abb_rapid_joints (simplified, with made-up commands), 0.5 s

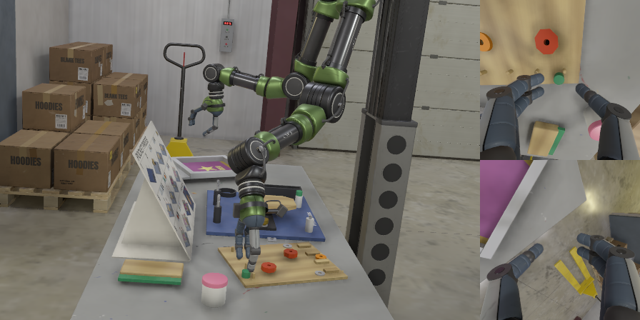R joints 24 7 91 0 -108 0, 522 -413 141, 46 -21 -86, 79 -35 51, 52, tips 0 -35 145, 12 34 146, -12 34 147. L joints 50 18 61 -36 -57 -116, 377 661 55, -1 0 -100, -18 98 0, 48, tips 0 33 146, 12 -32 146, -12 -32 146. Torso joints 835. Base. Camera 492 1853 587, -6 -97 -24, -100 4 8
T_ROB_R: MoveAbsJ [23.7,7.1,90.9,0.0,-107.6,0.2], v10, fine, tool0;
T_ROB_R: g_MoveTo 51.9;
T_ROB_R: Set_thumb [0.0,-35.0,145.4];
T_ROB_R: Set_index [11.5,34.0,146.5];
T_ROB_R: Set_middle [-11.5,34.0,146.5];
T_ROB_L: MoveAbsJ [50.2,18.2,60.6,-36.4,-56.5,-115.6], v10, fine, tool0;
T_ROB_L: g_MoveTo 48.3;
T_ROB_L: Set_thumb [0.0,33.2,145.6];
T_ROB_L: Set_index [11.5,-32.3,146.3];
T_ROB_L: Set_middle [-11.5,-32.2,146.3];
Set_torso [834.9];
Set_base [0.0,0.0,0.0];

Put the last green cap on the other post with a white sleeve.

T_ROB_R: g_MoveTo 52.5;
T_ROB_R: Set_thumb [0.0,-35.4,145.3];
T_ROB_R: Set_index [11.5,34.2,146.4];
T_ROB_R: Set_middle [-11.5,34.5,146.5];
T_ROB_L: MoveAbsJ [50.1,19.5,56.1,-37.8,-54.0,-113.1], v40, fine, tool0;
T_ROB_L: g_MoveTo 37.8;
T_ROB_L: Set_thumb [0.0,28.2,145.6];
T_ROB_L: Set_index [11.5,-27.3,146.3];
T_ROB_L: Set_middle [-11.5,-27.2,146.3];
